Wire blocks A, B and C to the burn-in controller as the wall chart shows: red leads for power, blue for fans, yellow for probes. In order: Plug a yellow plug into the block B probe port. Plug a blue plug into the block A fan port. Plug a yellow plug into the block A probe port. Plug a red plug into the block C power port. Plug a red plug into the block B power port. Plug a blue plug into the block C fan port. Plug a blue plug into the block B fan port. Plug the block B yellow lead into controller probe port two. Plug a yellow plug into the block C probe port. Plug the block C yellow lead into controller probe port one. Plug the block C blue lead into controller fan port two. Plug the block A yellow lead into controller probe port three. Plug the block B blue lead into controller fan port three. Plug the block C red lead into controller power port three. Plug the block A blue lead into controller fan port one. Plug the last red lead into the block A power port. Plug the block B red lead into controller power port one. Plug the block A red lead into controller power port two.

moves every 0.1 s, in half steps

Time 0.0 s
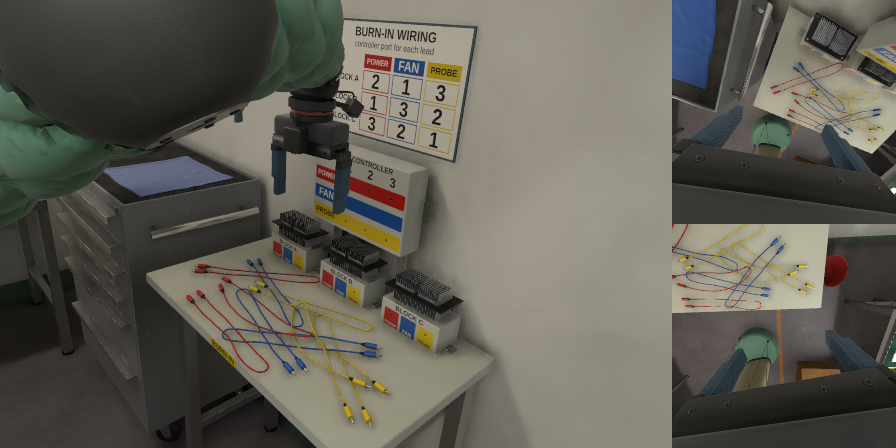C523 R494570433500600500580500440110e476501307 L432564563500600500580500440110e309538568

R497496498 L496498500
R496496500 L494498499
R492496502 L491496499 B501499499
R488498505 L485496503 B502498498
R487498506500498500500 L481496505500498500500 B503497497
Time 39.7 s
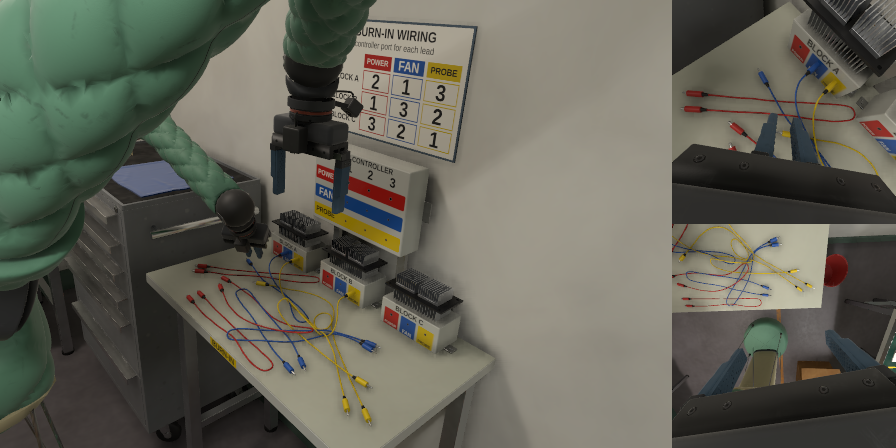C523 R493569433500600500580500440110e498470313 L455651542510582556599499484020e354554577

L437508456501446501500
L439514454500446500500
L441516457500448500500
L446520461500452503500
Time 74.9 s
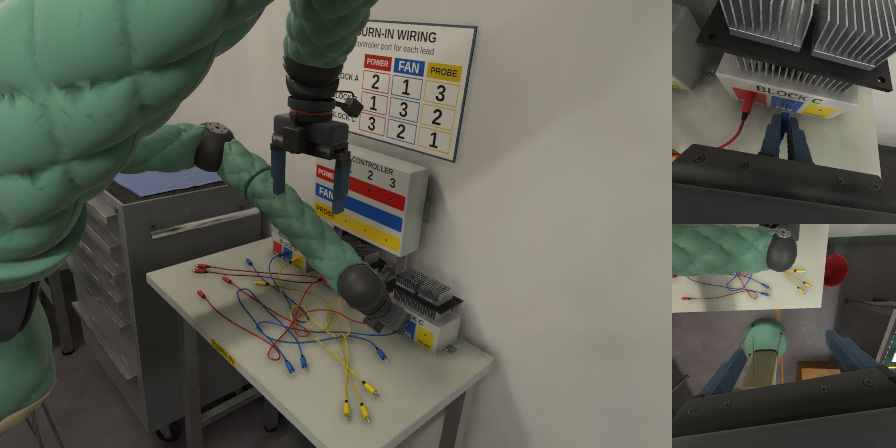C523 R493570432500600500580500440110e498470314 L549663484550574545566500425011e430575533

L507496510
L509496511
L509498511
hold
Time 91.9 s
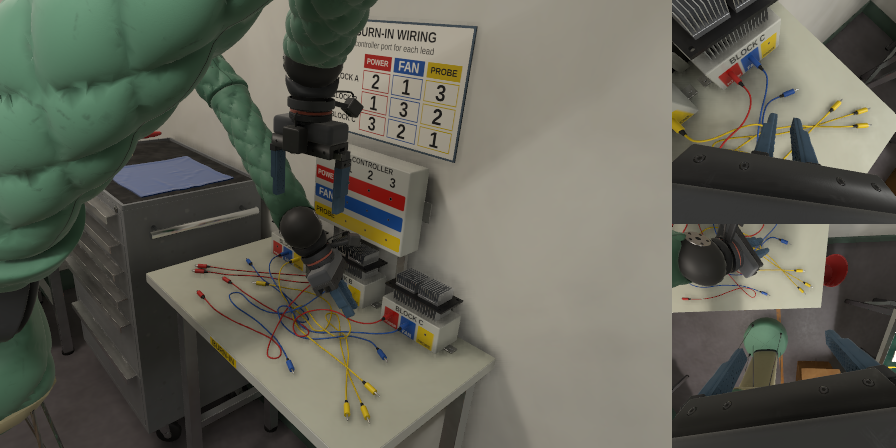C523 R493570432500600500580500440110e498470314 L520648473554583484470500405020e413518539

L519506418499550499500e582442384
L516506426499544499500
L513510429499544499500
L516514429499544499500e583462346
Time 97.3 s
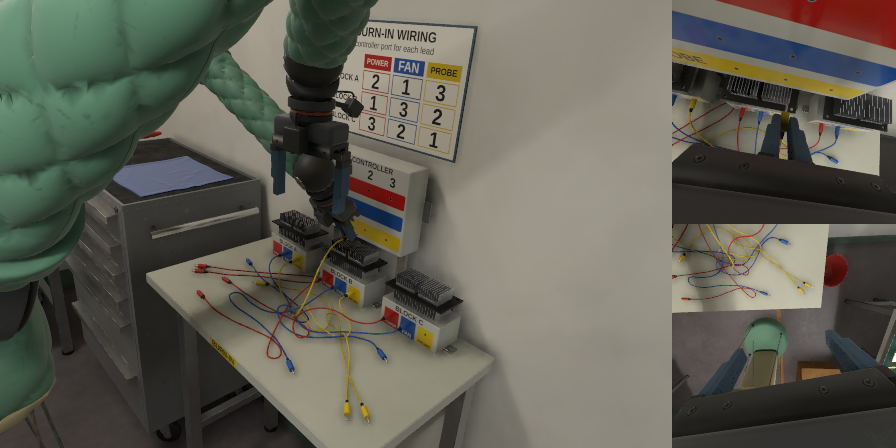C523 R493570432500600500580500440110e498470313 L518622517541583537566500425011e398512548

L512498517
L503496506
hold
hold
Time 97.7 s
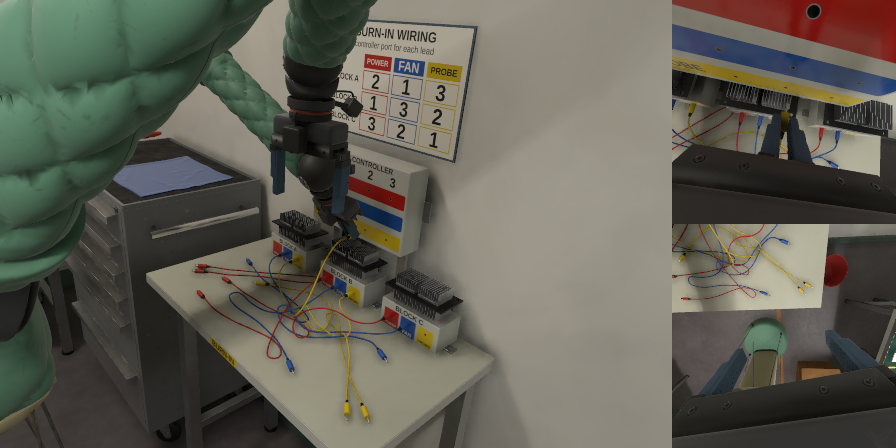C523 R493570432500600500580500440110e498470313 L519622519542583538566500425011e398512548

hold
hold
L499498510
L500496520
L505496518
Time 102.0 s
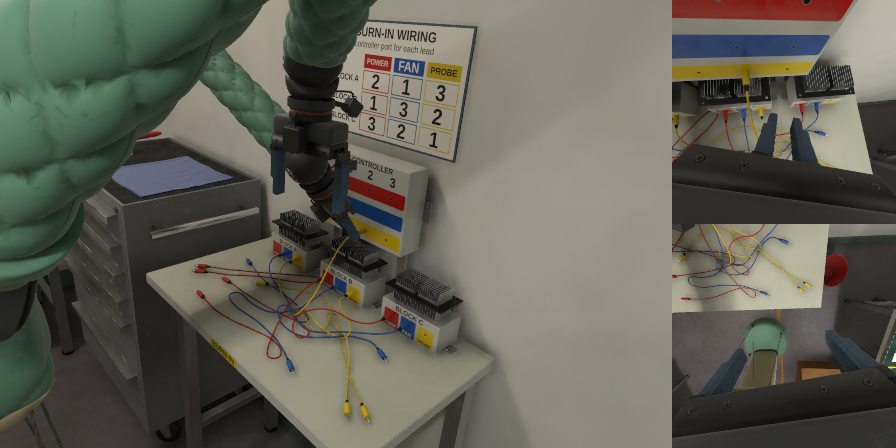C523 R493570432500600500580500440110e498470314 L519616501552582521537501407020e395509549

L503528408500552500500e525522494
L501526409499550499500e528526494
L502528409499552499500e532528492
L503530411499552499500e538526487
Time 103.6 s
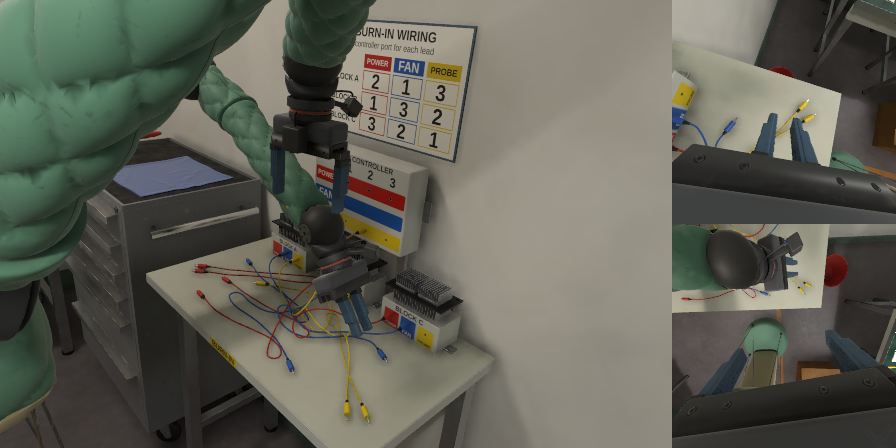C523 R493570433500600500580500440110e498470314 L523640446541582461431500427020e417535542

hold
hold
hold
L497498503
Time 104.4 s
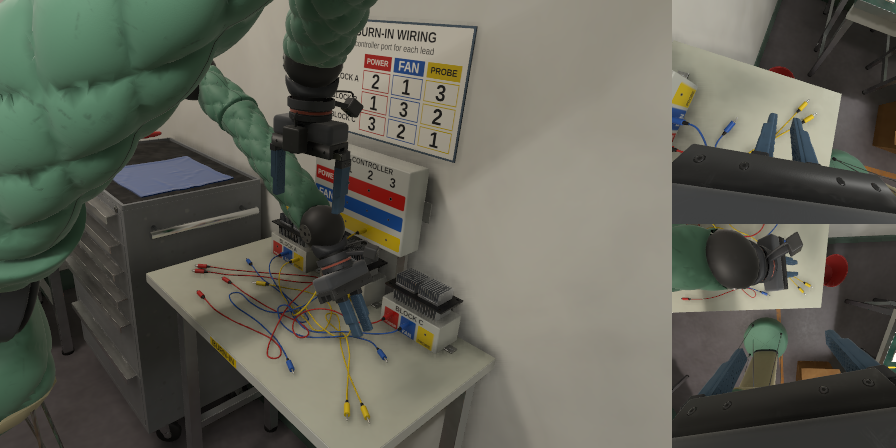C523 R493570432500600500580500440110e498470314 L522640446542582461432500427020e417535542

L455472509500492500500
L434462528500482500500
L419458546501472501500
L412460559503468503500
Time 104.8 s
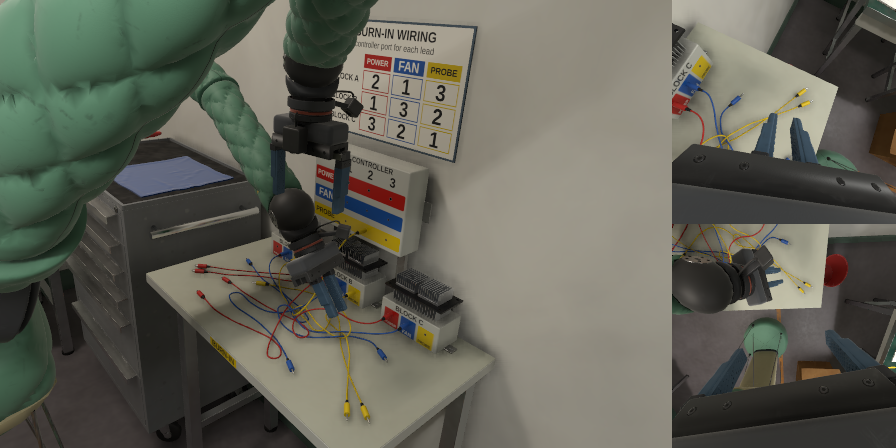C523 R493570432500600500580500440110e498470314 L508633453547583468444500417020e407524547

L413468563503466503500
L416470569501462504500
L420472570501462504500
L419472575501462504500
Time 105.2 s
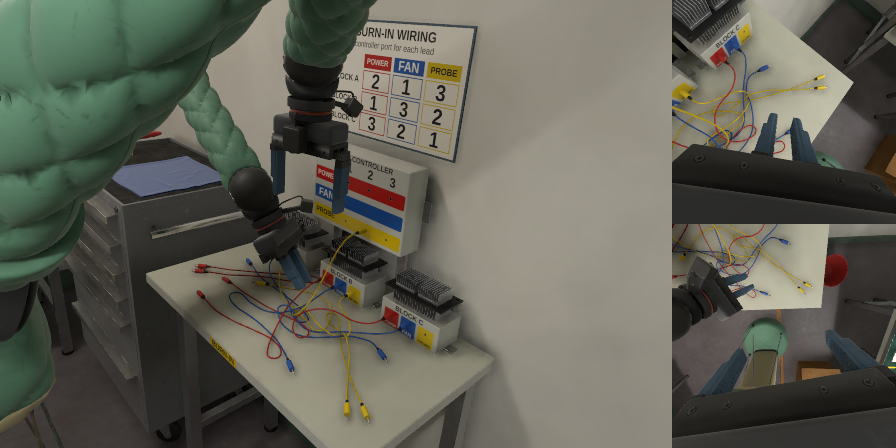C523 R493570432500600500580500440110e498470314 L491626468552584483468500405020e389522558

L418472576500462503500
L419474575500462503500e413496535
L419474578501460504500e413488530
L419476578501460504500e413490524
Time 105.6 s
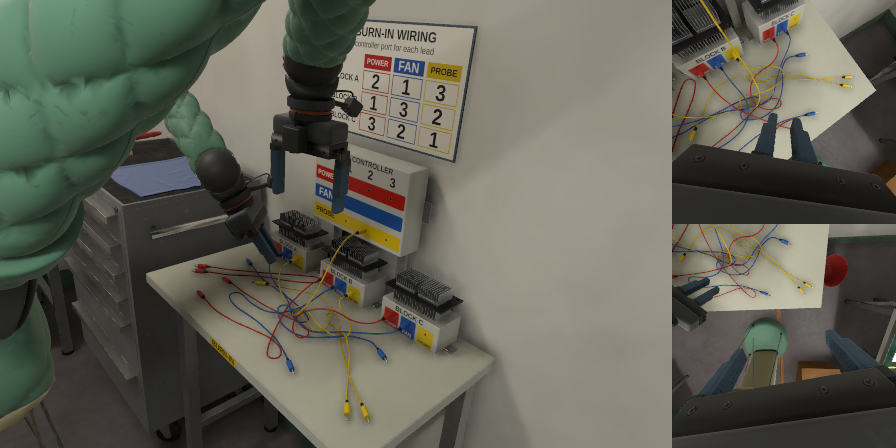C523 R493570432500600500580500440110e498470313 L474621484553585498497500400020e368521566

L421476579501460504500e408494523
L419478580500460506500e406496520
L421478582500460506500e405498517
L419478580499460504500e403500514
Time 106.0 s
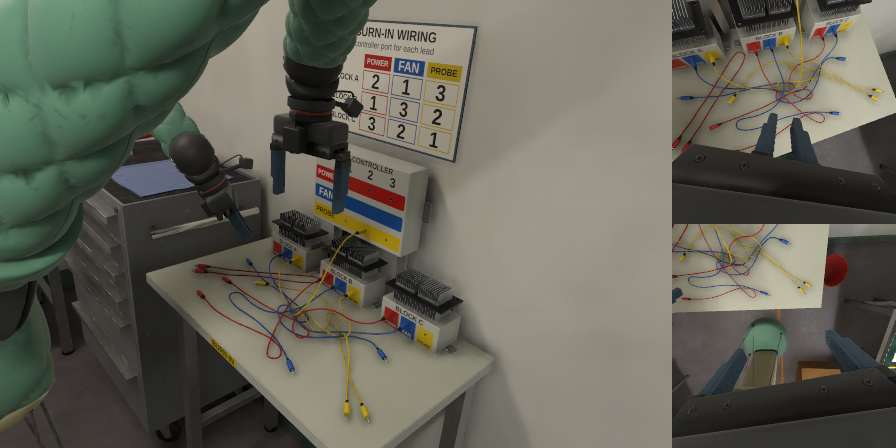C523 R493570432500600500580500440110e498470313 L457616501549586513526500403020e347519571

L419476580499458504500e400500511
L419478580499458504500e402506506
L422480580500460506500e408510503
L421478582500460506500e401510501
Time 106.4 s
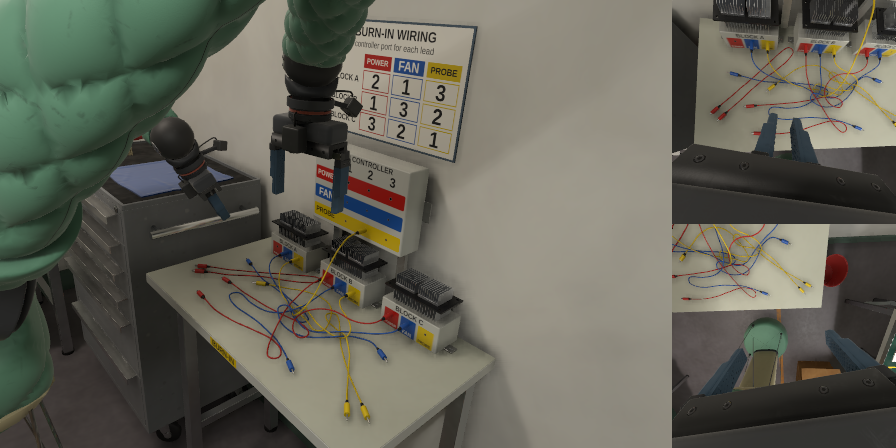C523 R493569433500600500580500440110e498470313 L440612519541588525553500415020e324520572

L421478582499458504500e398536504
L421480579499458504500e401556504
L418482582499458504500e402548497
L422480580497460503500e405532489
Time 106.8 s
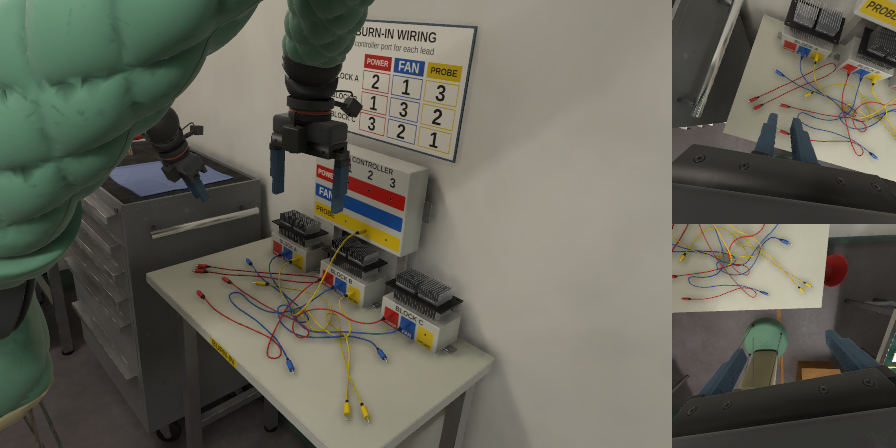C523 R493569433500600500580500440110e499470314 L423608536530589535576499435020e300529572

L423478579497460503500e416526483
L421478579499458504500
L423478576499458504500
L432482570497462503500e435550487
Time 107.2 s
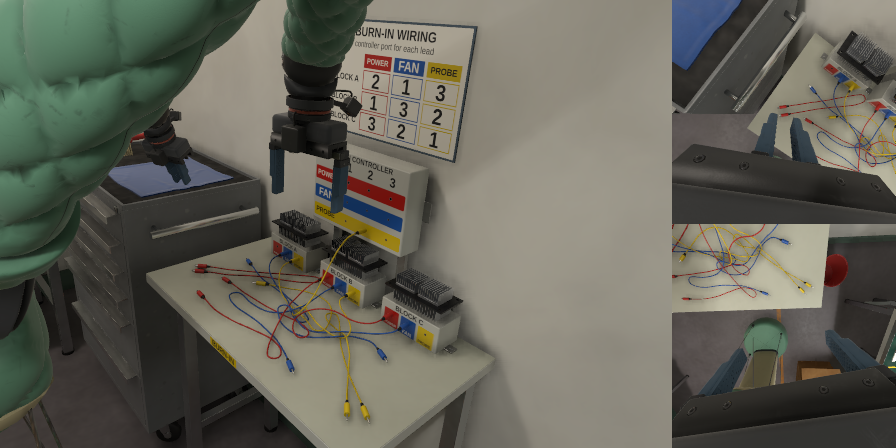C523 R493569433500600500580500440110e499470314 L407604553517590540592499461020e280536568

L440484562499468501500
L453488549500474503500
L467490532500482503500
L485492513
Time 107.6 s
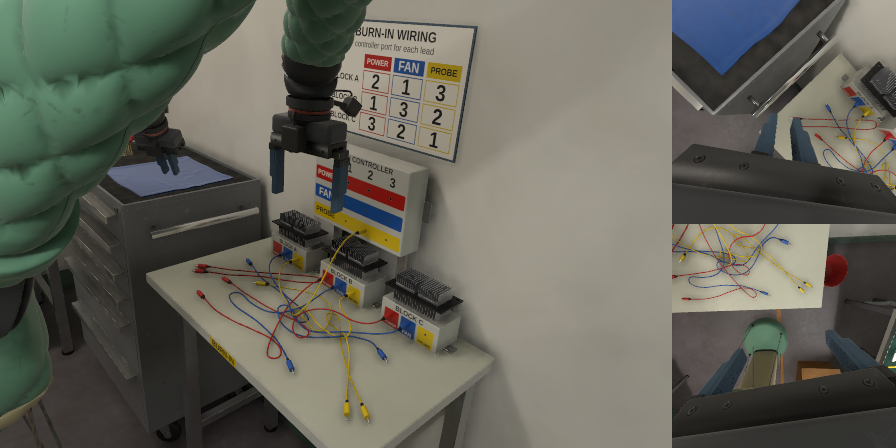C523 R493569433500600500580500440110e499470314 L398602563510591541597500477020e270544565

L496494501500498500500
L500496497
hold
hold
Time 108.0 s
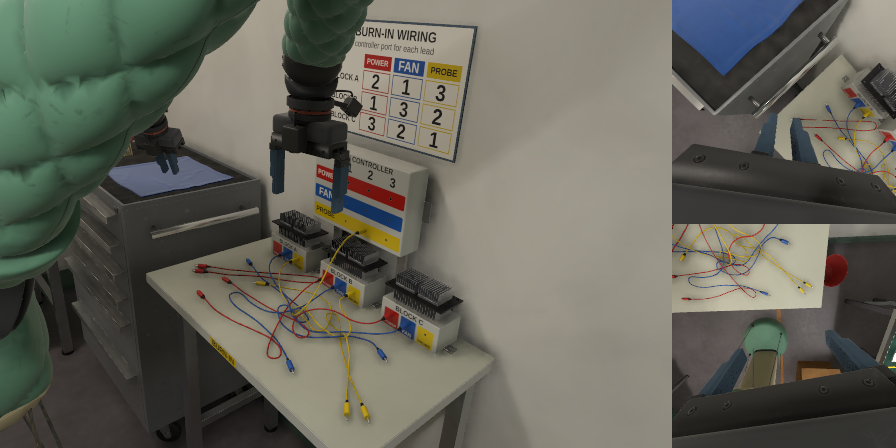C523 R493569433500600500580500440110e499470314 L398602563510591541597500477020e269545564

hold
L501496496
L501496493
L501496493
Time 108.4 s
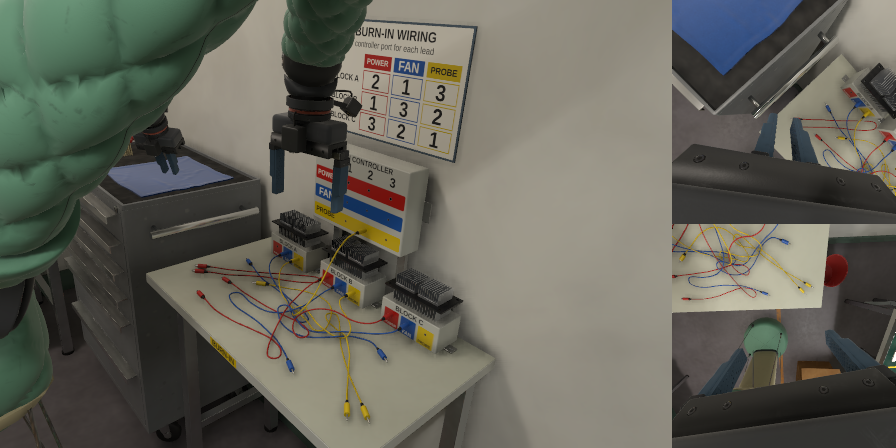C523 R493569433500600500580500440110e499470314 L398602562510591541597500477020e269544565

hold
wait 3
R501498496
R504498496501500499500
R507498496503498497500
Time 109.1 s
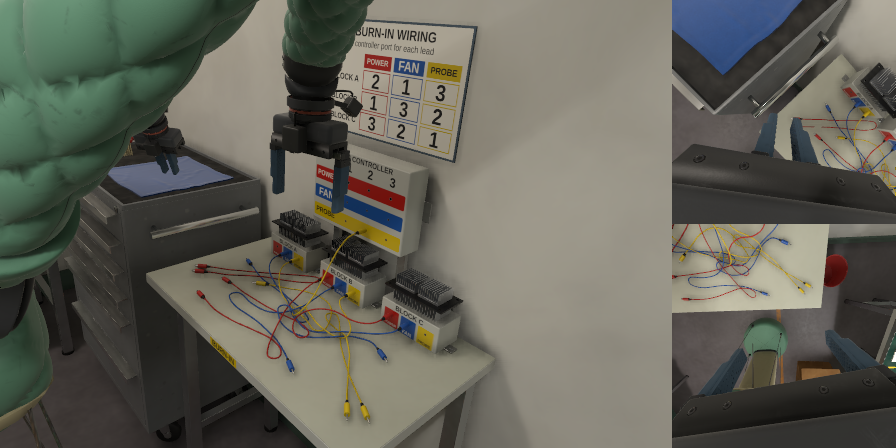C523 R493569433500600500580500440110e499470313 L398602562510591541597500477020e269544565

R510496496504498496500
R515496496506498497500e499500499
R518494495507496496500
R521494495507496493500
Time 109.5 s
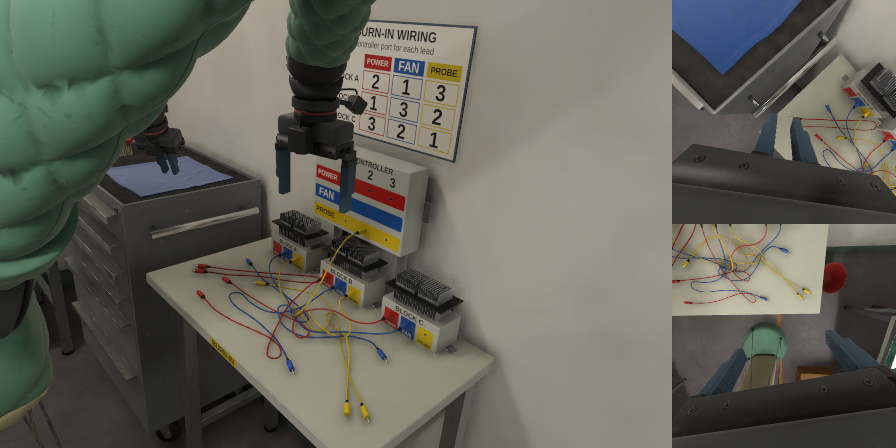C523 R496569433503600504582500442110e498471311 L398602562510591541597500477020e269544565

R524494493508496491500e498502493
R527494493510496490500e496500487
R530492492510494490500e496502485
R534490494513494490500e497506483
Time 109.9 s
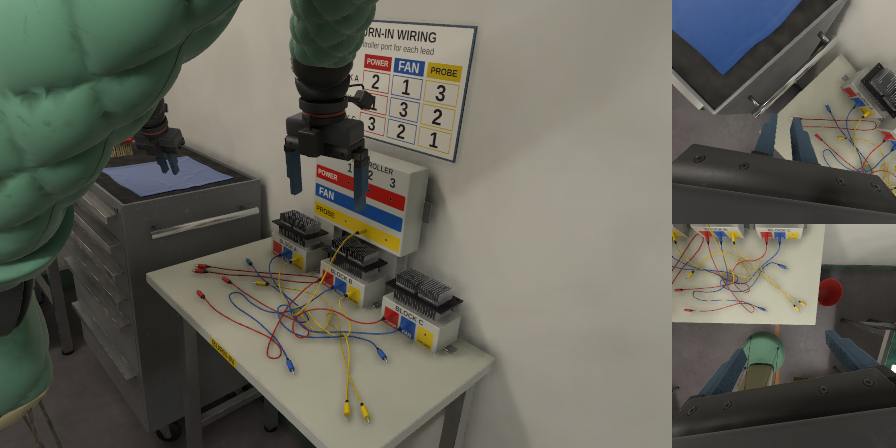C523 R502568432510599511584498445110e496471306 L398602562510591541597500477020e269544565

R537488494513492487500e495506479
R539488491513492487500e494506477
R541488490514492486500e493508476
R541486490514490483500e493510473
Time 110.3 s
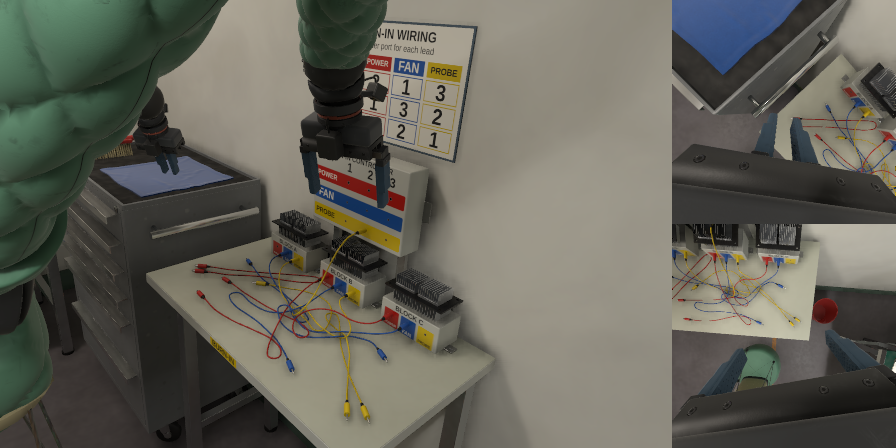C523 R509566431516597520586496449110e494473299 L398602562510591541597500477020e269544565

R541484490514488483500e491510472
R542482488515488481500e492512470
R544480487517488480500e492514468
R544480487515486479500e491516466
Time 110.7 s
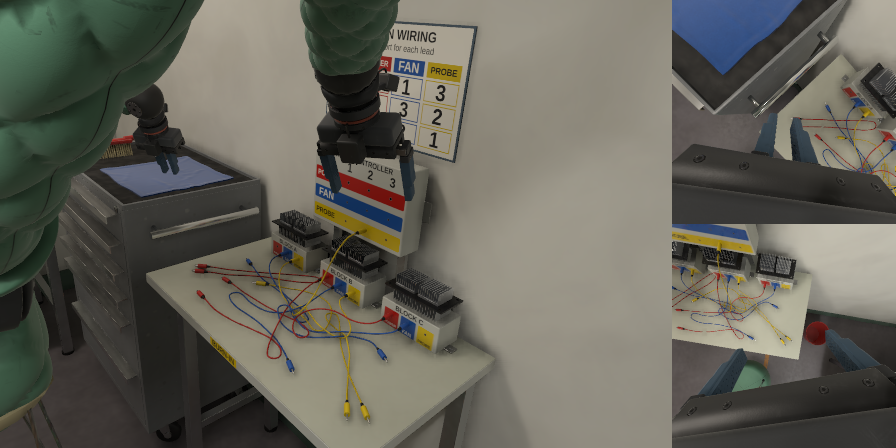C523 R520563429528590534590488457110e491477290 L398602562510591541597500477020e269544565

R542480485515484479500e491520466
R542478485514484477500e492522465
R539476485514484474500e492522465
R538474484515482473500e491524463
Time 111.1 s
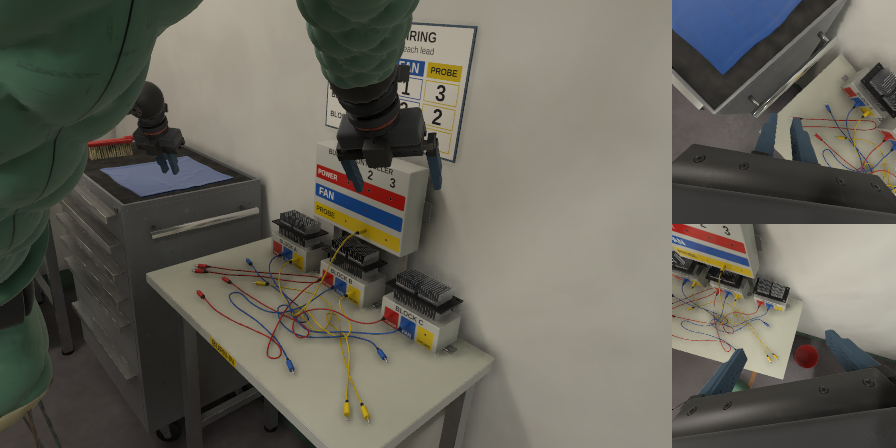C523 R529558427537580547591477466110e488482280 L398602562510591541597500477020e269544565

R535474484515480473500e491528461
R532474484514480472500e494530463
R528474485514480472500e495532465
R524474487514478472500e495536465
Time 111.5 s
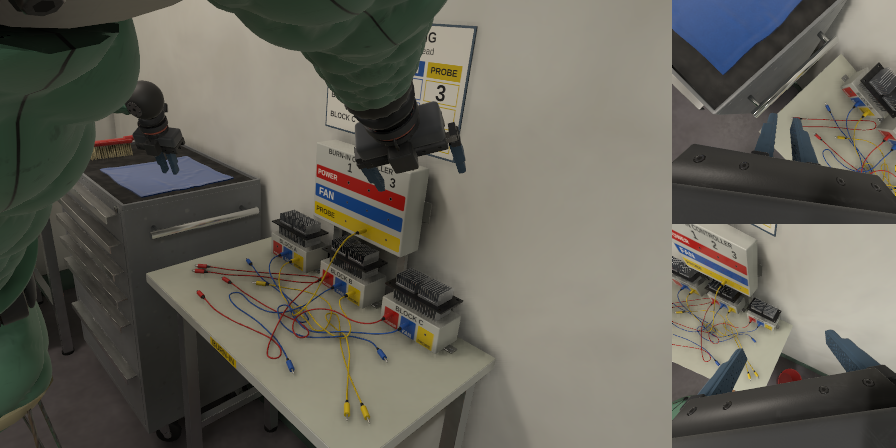C523 R536553424544566561589461477110e485489269 L398602562510591541597500477020e269544565

R518476487512476470500e497540466
R513476490512476467500e498542467
R507476490512476464500e501546467
R501478490511474463500e504552467
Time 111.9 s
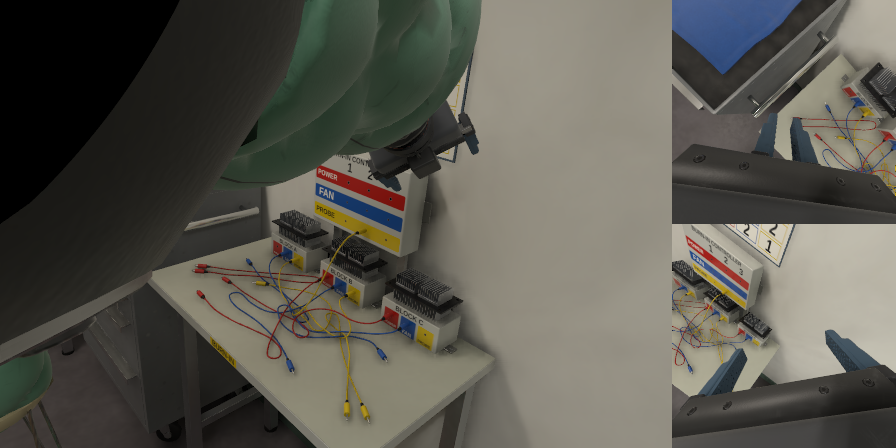C523 R539549422545549575581442489110e483499260 L398602562510591541597500477020e269544565

R496480493511472463500e505554469
R490482496511472463500
R483486497511472463500
R476488499509472462500
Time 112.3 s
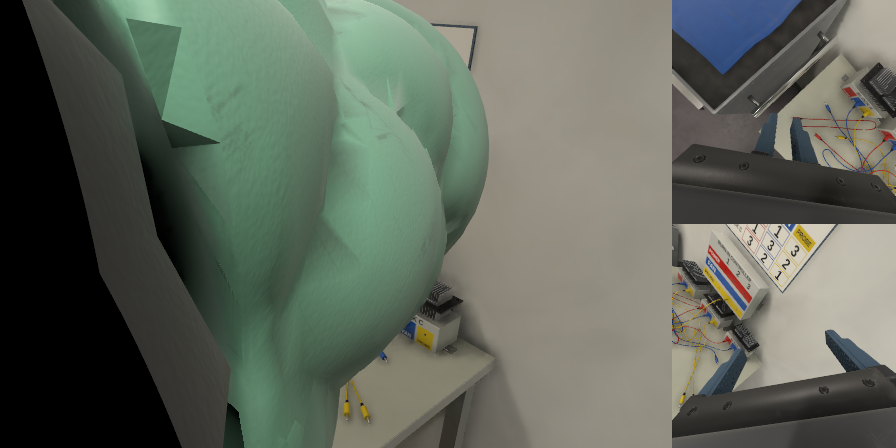C523 R538545421539531587563422499110e483511253 L398602562510591541597500477020e270544565

R470490502508470460500
R463494503509468459500
R456496505509468459500
R449500506508468457500
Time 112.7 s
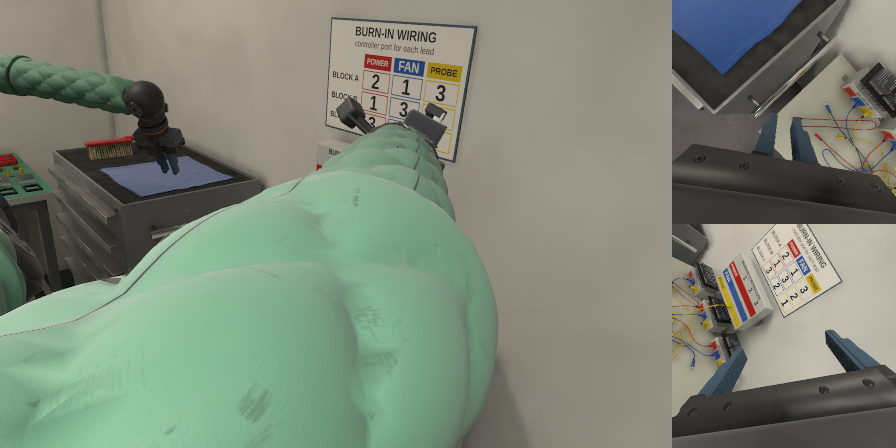C523 R530544422525515596536407505110e484524248 L398602562510591541597500477020e270544565

R444504506508468457500
R436508508509466456500
R432512509508464455500e528564502
R429516510508464455500e531562508
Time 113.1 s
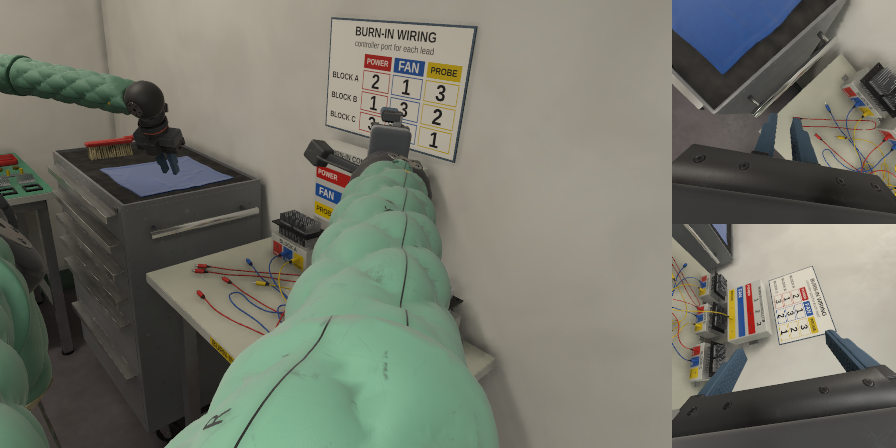C523 R518546424503504600502400504110e487537246 L398602562510591541597500477020e270544565

R429520507508466455500e530558509
R428522505508466452500e530552512
R431526502508466452500e530550515
R436530500508466452500e530546518
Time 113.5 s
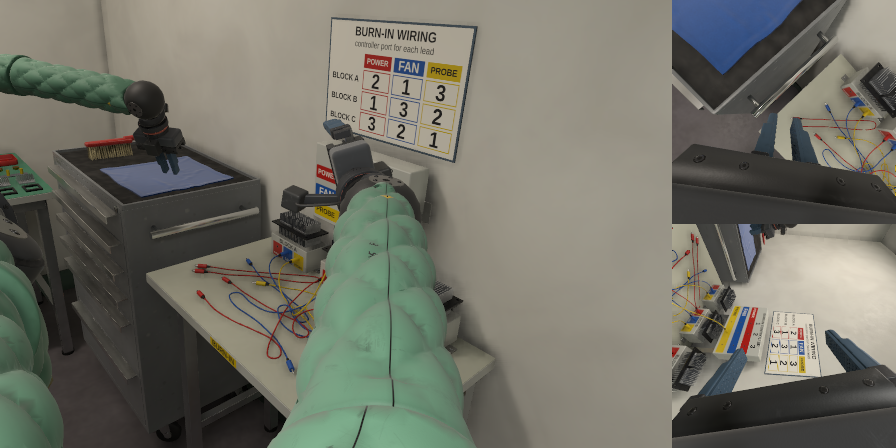C523 R505551426482502598471404496110e492548248 L398602562510591541597500477020e270544565

R442532499506468450500e530542518
R448534499506470450500e531540522
R455536498506472450500e530538521
R459540496505470449500e531534522
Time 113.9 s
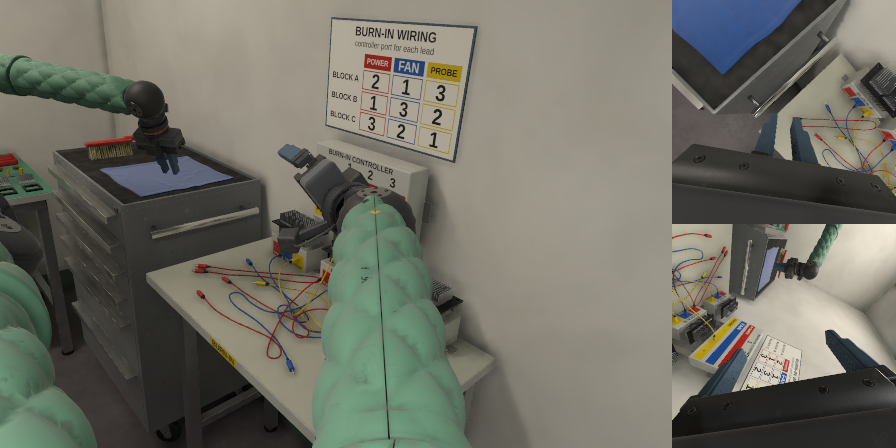C523 R492559426460509591437425479110e497555251 L398602562510591541597500477020e270544565

R466542495505472449500e530530524
R472544495504472450500e530526524
R476546493504472450500e531524525
R480550495502472452500e530522526
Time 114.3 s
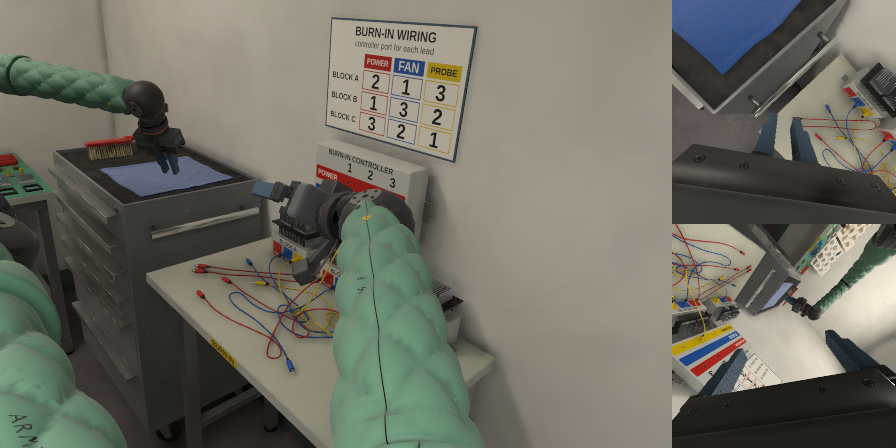C523 R486570425447524582420453462110e501560255 L398602562510591541597500477020e270544565

R484552493501474450500
R490552493501472450500
R494552492499472452500
R500552492498472453500e530512532 Le506498503
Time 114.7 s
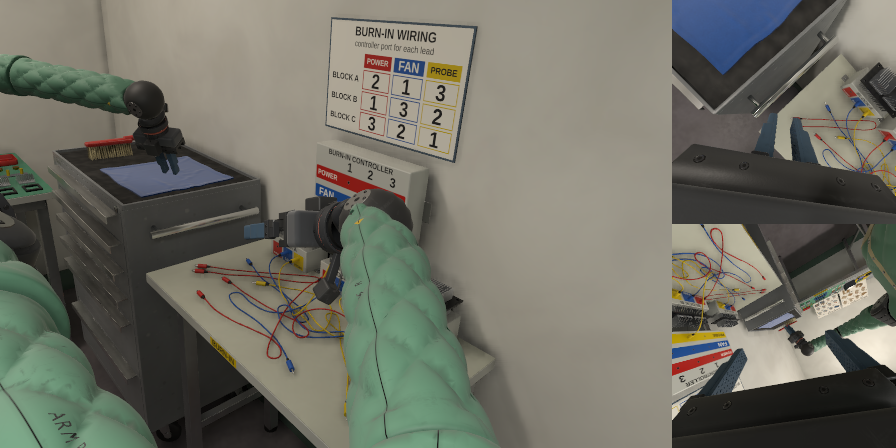C523 R484581424444543571418483445110e506563259 L398602562509591541597500477020e269544565

R504550493496472452500e530506532 Le506498503
R510546493497474455500e530504532
R517550491494472452500e529502534 Le510496501
R523546491494474455500e527500532
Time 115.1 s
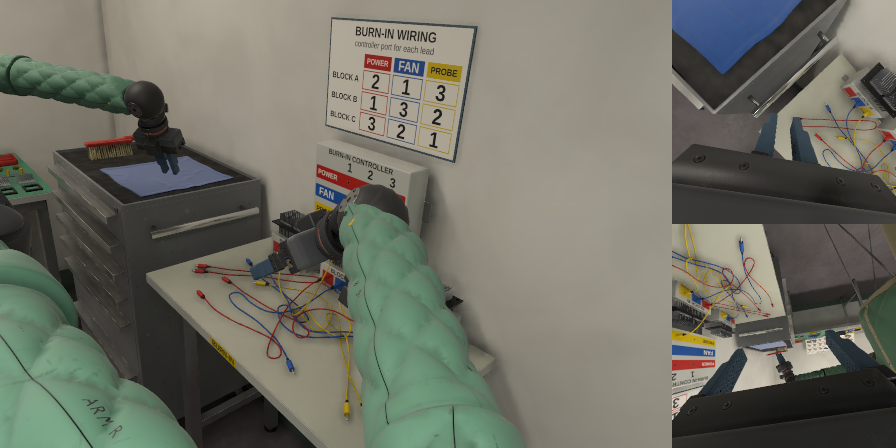C523 R487592423448562559428507430110e511564264 L398602562509591541597500477020e270544565

R528544488492474453500e529496534
R530540490491474455500e527492532 Le509494503
R531534491491478458500e525494532
R535528492491478461500e522492529
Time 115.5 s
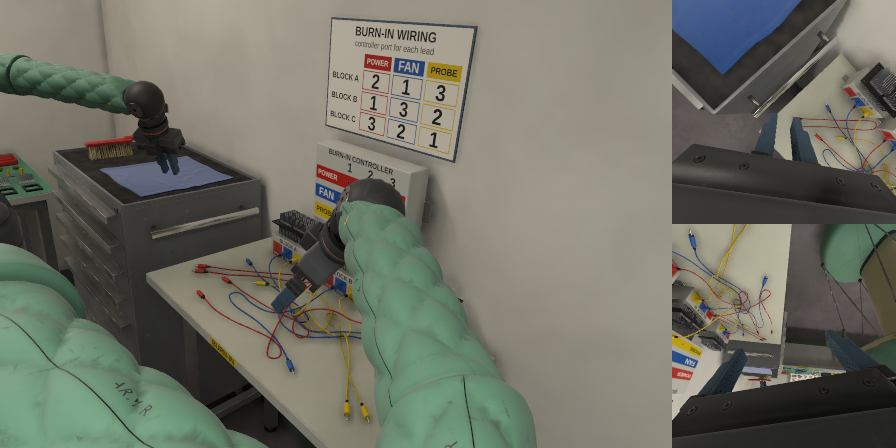C523 R493601421462580546448523418110e515563269 L398602562509591541597500477020e269544565

R537524491490478462500e522486529
R541522490488480463500e522486529
R541518490490482465500e517484525
R541514490488482466500e519486524
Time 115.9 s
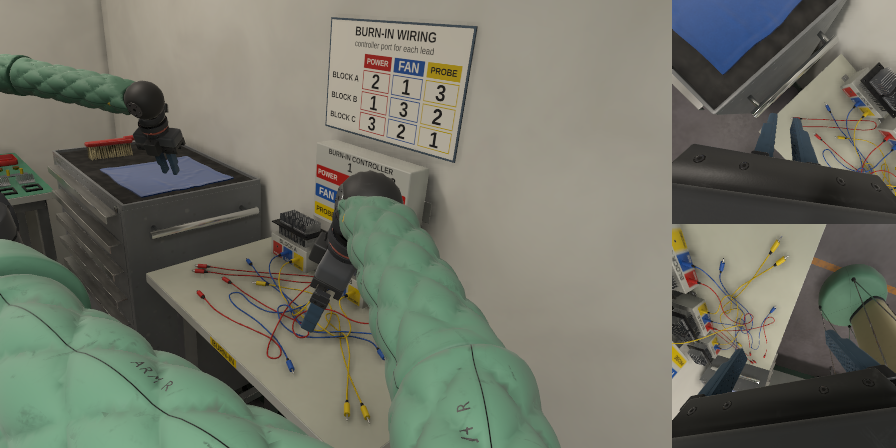C523 R502607419479591535469528409110e518560273 L398602562509591541597500477020e269544565

R541508490488484466500e517482525
R541506490490484468500e515484525
R542502491488486469500e516484524
R541500490487488470500e516484524
